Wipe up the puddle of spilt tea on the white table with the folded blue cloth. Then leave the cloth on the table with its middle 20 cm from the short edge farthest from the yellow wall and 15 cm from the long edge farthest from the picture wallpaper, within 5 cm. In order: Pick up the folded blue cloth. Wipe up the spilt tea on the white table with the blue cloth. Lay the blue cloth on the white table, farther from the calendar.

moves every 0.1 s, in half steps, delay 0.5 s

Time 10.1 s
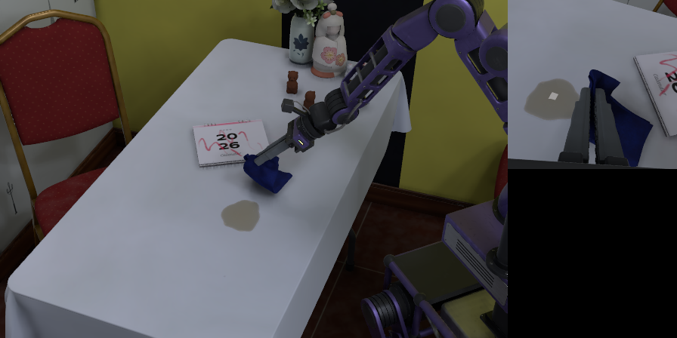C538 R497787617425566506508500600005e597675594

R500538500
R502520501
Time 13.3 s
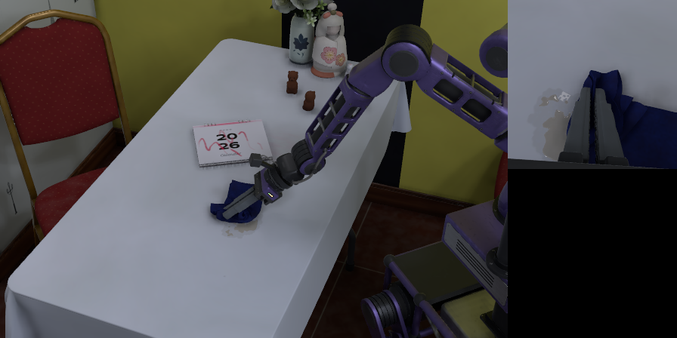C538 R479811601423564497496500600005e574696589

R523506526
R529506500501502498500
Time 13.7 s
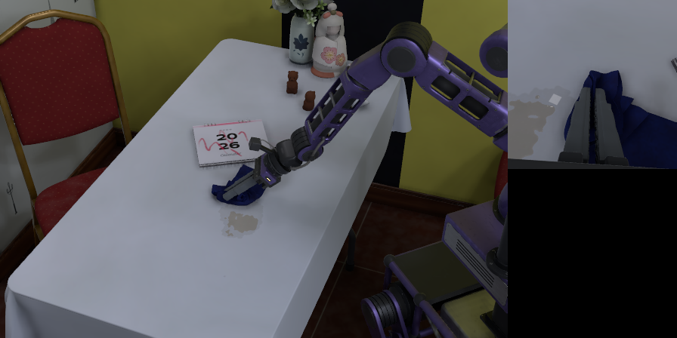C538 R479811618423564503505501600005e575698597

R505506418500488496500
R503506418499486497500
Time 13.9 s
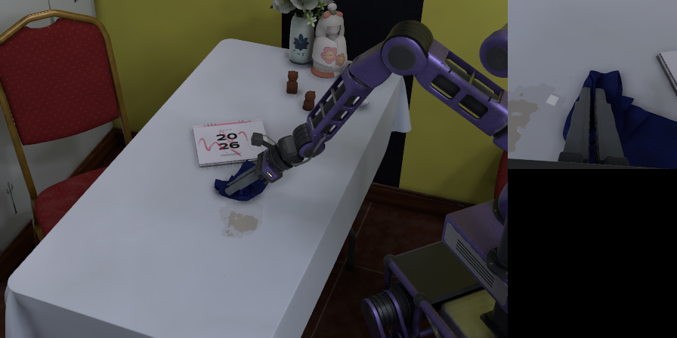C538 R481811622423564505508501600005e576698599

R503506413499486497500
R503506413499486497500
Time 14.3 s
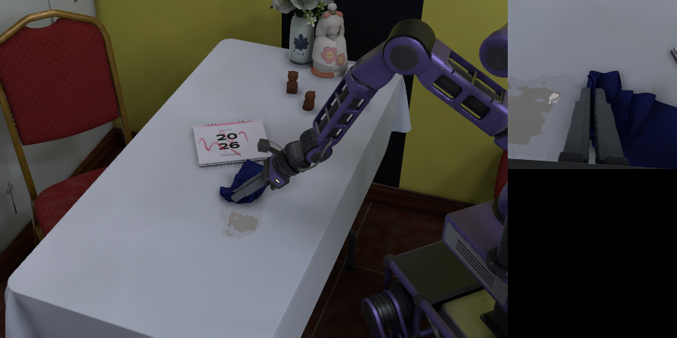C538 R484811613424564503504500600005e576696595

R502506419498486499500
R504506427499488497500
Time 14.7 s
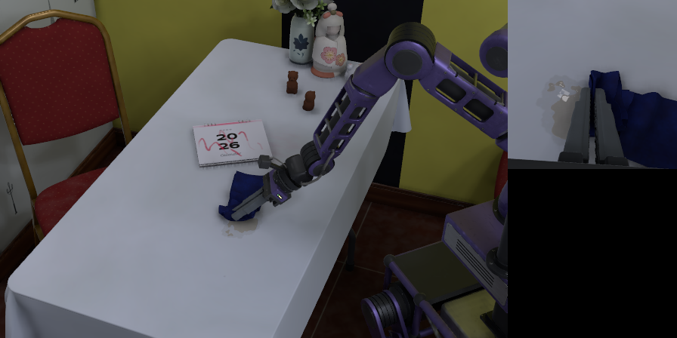C538 R485811596424565496494499600005e575694587

R501506470
R501506483
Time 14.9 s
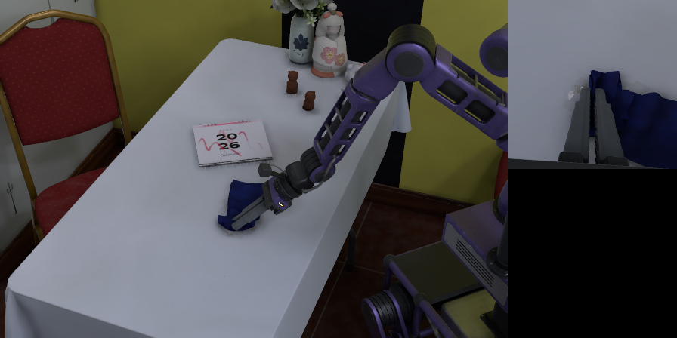C538 R485811587424565491488500599005e575693584

hold
hold
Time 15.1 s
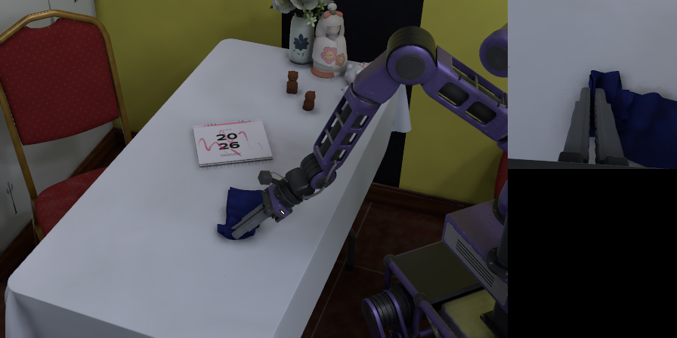C538 R485811580425565488484500599005e574693581

R501478498
R500452496
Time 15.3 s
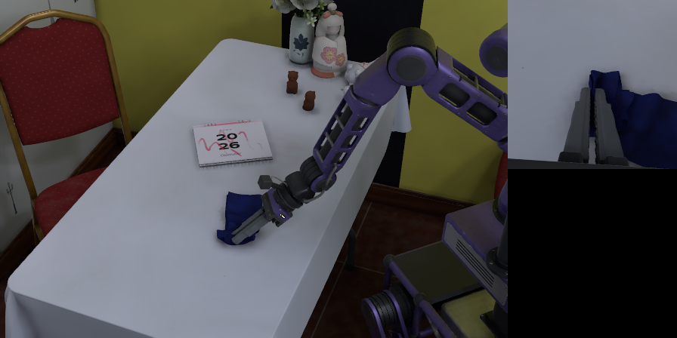C538 R485811576425565486482500598005e574692579

R497420492500498500500
R495404482
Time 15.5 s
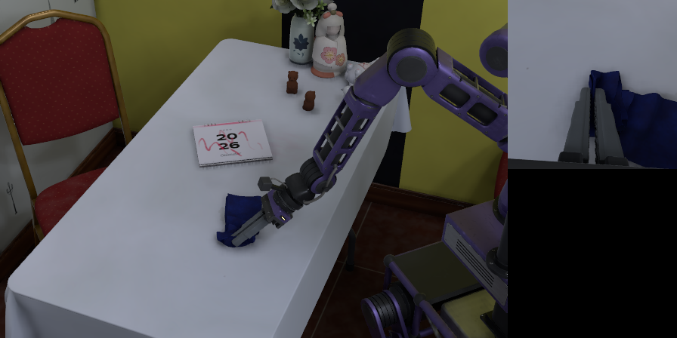C538 R485811575425565486481500598005e574692578

R494406457500496500500
R489422433500492500500
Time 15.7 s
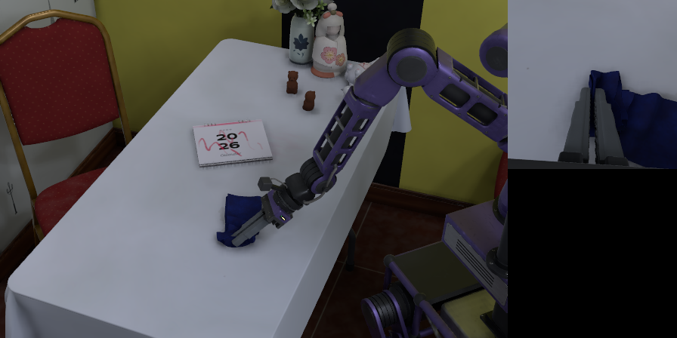C538 R485811575426565486481500598005e574692578

R484448411499488502500
R483476399499488502500
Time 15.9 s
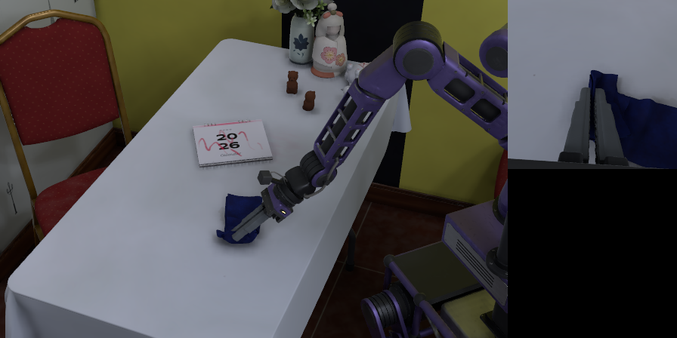C538 R485804575426566486481500598005e577689579

R481502394499488502500
R484524398499488502500
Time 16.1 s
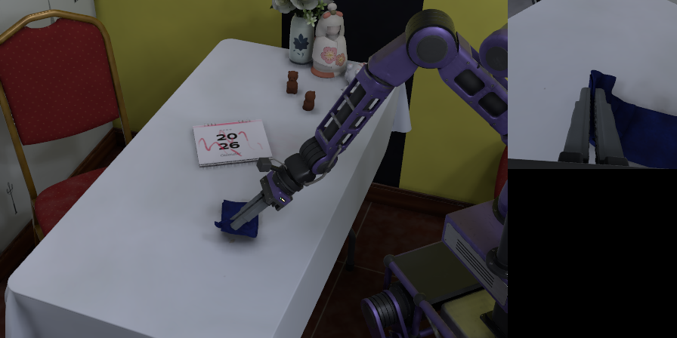C538 R485794572426566485480500598005e583682579

R485552414499490502500
R489574435499492502500e456550438
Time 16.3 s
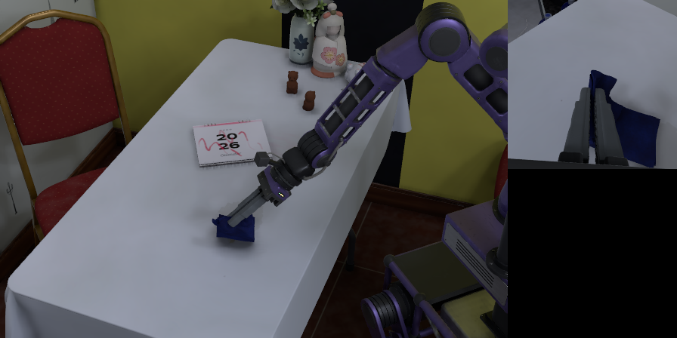C538 R483786564426565482477500597005e587678577

R494580462
R497574483
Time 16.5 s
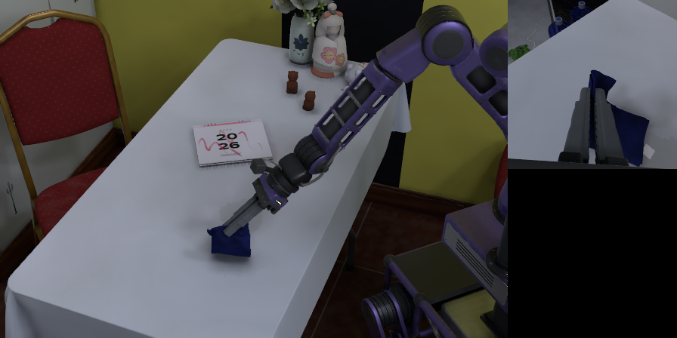C538 R481785552427565479472500596005e587677573

R499558497500500500500
R500540500
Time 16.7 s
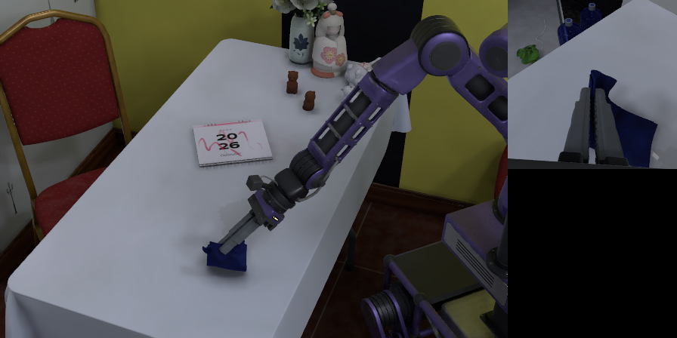C538 R479788542428565475468500595005e584680568

R500520500
hold
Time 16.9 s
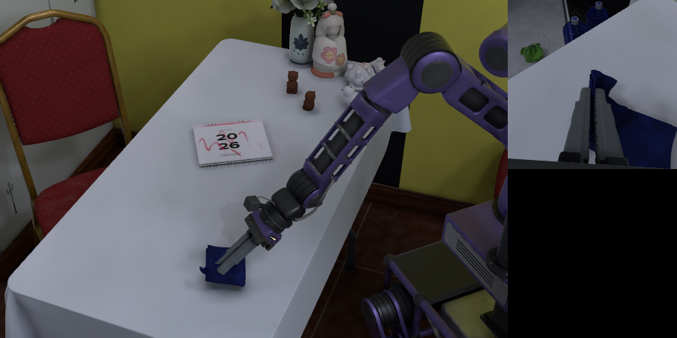C538 R478797535428564473466500594005e579685561

hold
R502500501
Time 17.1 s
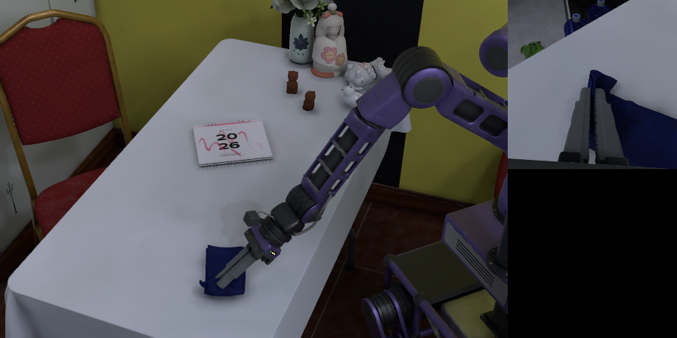C538 R478804535428564473466500594005e575690557

R502500501500500500540
R500500500500500500540
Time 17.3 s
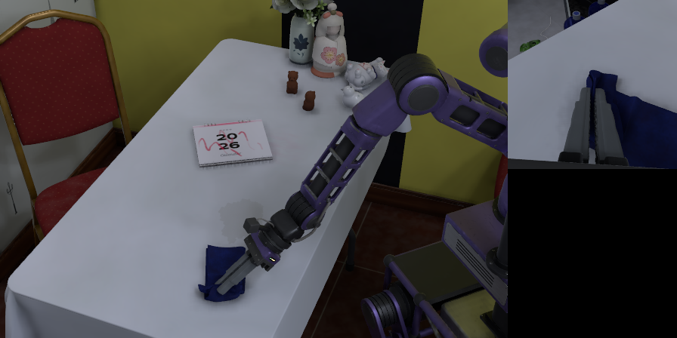C538 R478808534428564473465500594005e573694556

R500498500500500500540
R500496500500500500540
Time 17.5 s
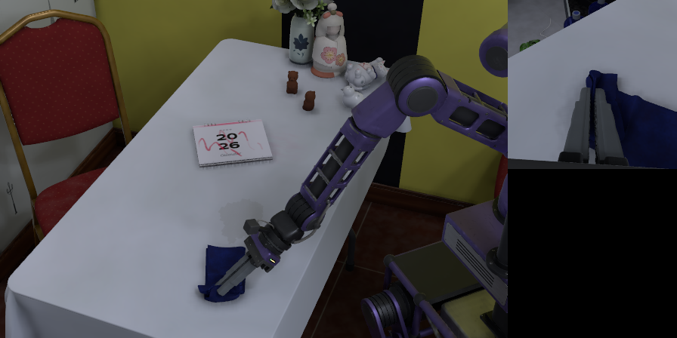C538 R478808534428564473466500594005e573694556

R500494500500500500540
R500492500
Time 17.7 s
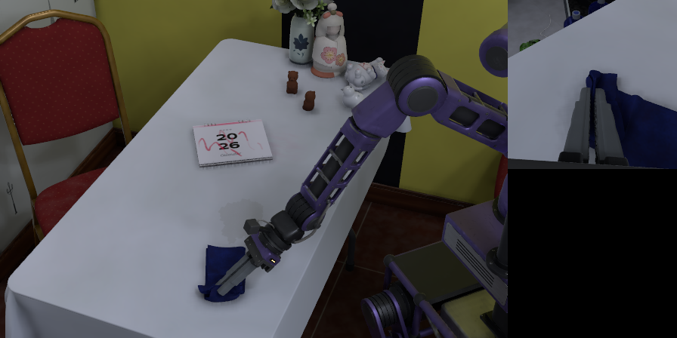C538 R478808535428564473466500594006e573694556

R502488501
R507478503
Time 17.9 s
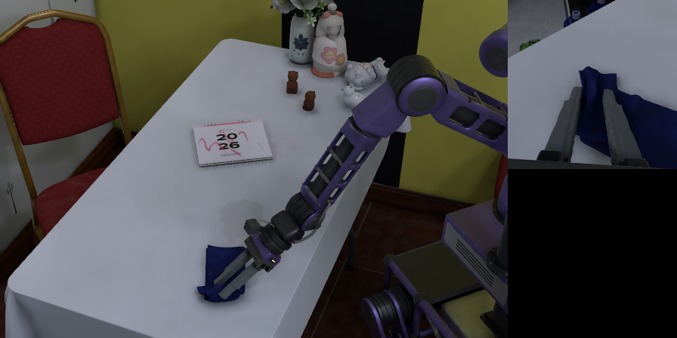C538 R478808535428564473466500594033e573694556

R513464506
R523442508
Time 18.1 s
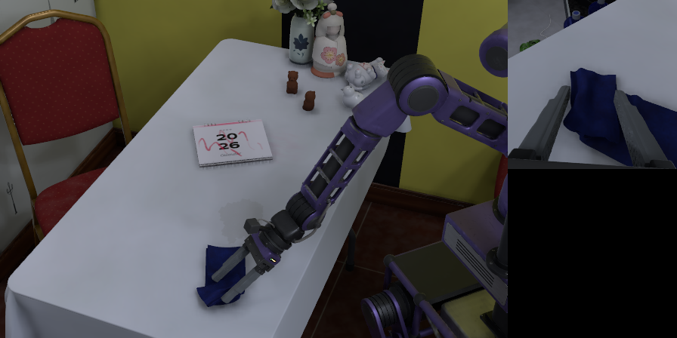C538 R478808535428564473466500594062e573694556

R534428512
R547422518
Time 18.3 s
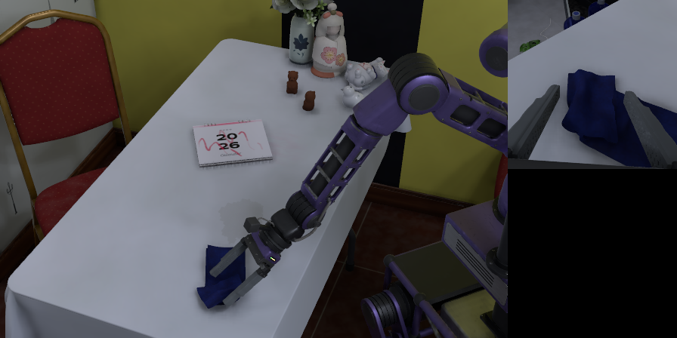C538 R478807535428564473466500594080e573693556

R552426520
R547440518
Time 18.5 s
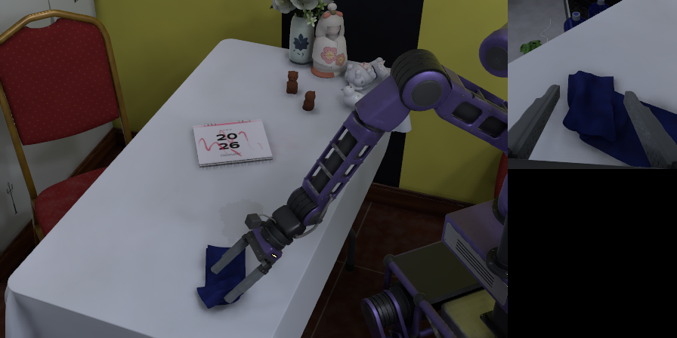C538 R479804535428564473466500594080e575691556

R536458513
R519480507
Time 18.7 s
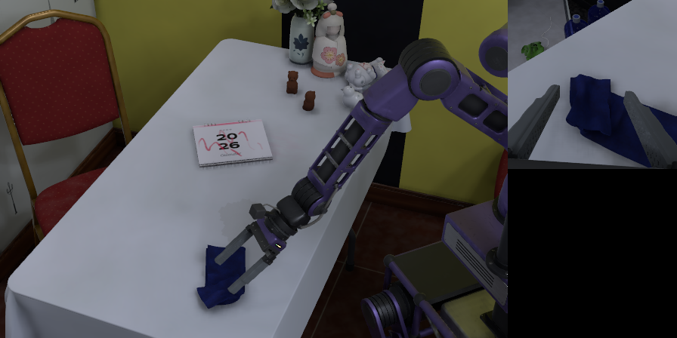C538 R482797536428564473466500594080e578687558

R505494503
hold
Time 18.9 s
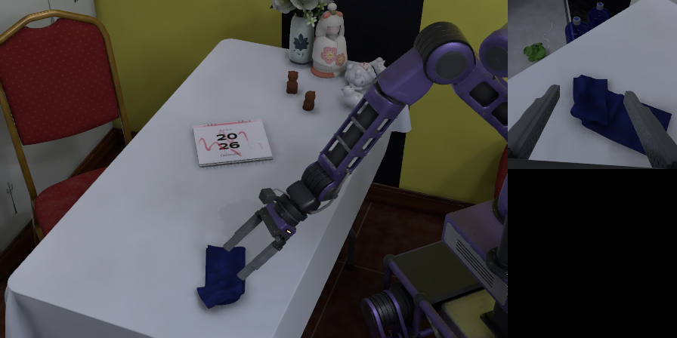C538 R487788538428564474466500594080e585679560

R500500500
hold
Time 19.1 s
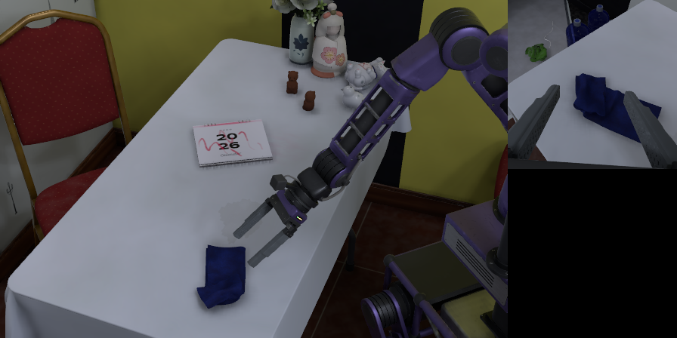C538 R492782540428564474466500594080e591673562

hold
hold
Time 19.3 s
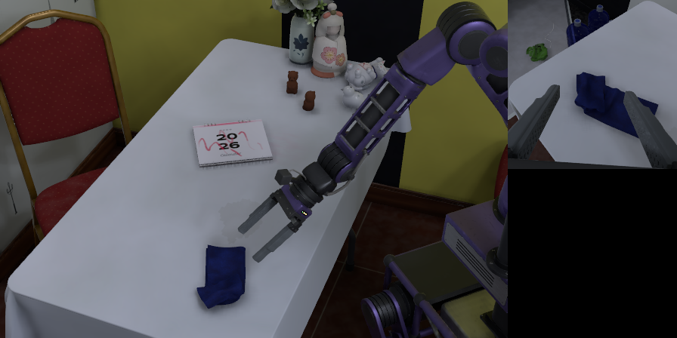C538 R494781540428564473466500594080e594671563

hold
hold
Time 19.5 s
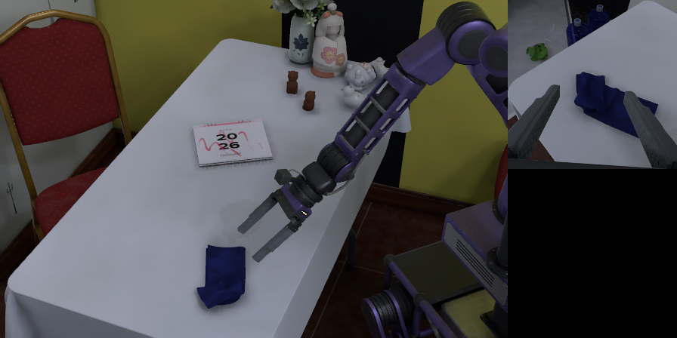C538 R494781541428564473466500594080e594671563

hold
hold
